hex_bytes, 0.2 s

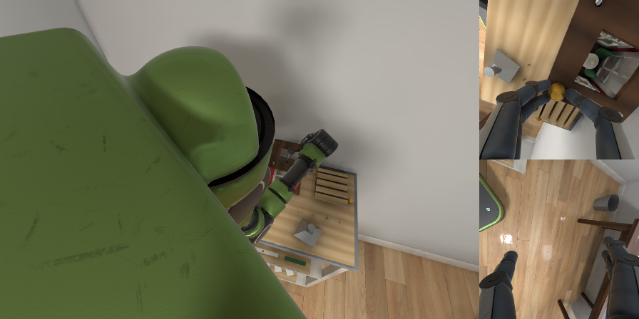R 405 887 -249, 43 90 2, 90 -43 3, 126, tips 0 -75 146, 12 74 147, -12 74 147. L 269 787 521, 0 100 -5, -3 5 100, 22, tips 0 18 145, 12 -21 147, -12 -20 147. Base. Head 68 55. Camera 998, 0 82 58, 100 0 0

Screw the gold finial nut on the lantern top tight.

80080080080080080000080080080080080080080080080080F7EF80A7F97CE2BCD3E8007ED808800820802800818805800800800800800
